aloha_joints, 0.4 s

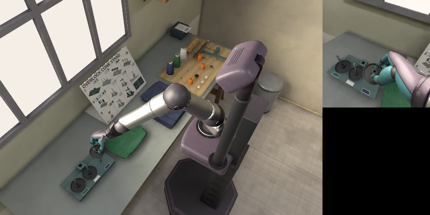R joints -62 40 -26 103 -66 -6 121, 492 403 159, -3 42 -91, 100 6 0, 7, tips 15 31 124, 15 62 125, 7 45 63, -10 43 56, -22 42 51. Torso joints 711. Base. Camera -130 773 1363, 33 -51 -79, -84 -54 1
[-1.089, 0.690, -0.458, 1.794, -1.150, -0.111, 2.110, 0.08, 0.015, 0.031, 0.124, 0.015, 0.062, 0.125, 0.007, 0.045, 0.063, -0.010, 0.043, 0.056, -0.022, 0.042, 0.051, 0.711, 0.000, 0.000, 0.000]

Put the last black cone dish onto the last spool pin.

[-1.131, 0.728, -0.513, 1.791, -1.095, -0.143, 2.086, 0.00, 0.017, 0.047, 0.119, 0.018, 0.046, 0.121, 0.007, 0.045, 0.063, -0.011, 0.043, 0.056, -0.021, 0.041, 0.051, 0.711, 0.000, 0.000, 0.000]
